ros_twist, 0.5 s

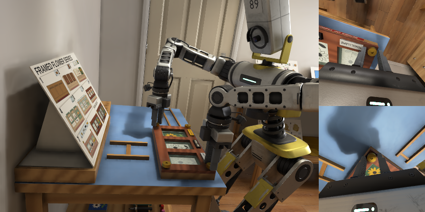R 435 -133 52, 0 0 -100, -81 -58 0, 32. L 383 211 52, 0 0 -100, 17 99 0, 32. Base. Camera 783 739 403, -36 -89 -28, -93 34 10

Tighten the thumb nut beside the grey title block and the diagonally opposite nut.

right_twist: {linear: {x: -0.023, y: -0.008, z: 0.063}, angular: {x: 0.00, y: 0.00, z: 0.00}}
right_gripper: {position: 0.040}
left_twist: {linear: {x: -0.003, y: 0.018, z: 0.071}, angular: {x: 0.00, y: 0.00, z: -0.06}}
left_gripper: {position: 0.043}
cmd_vel: {linear: {x: 0.000, y: 0.000}, angular: {z: 0.000}}
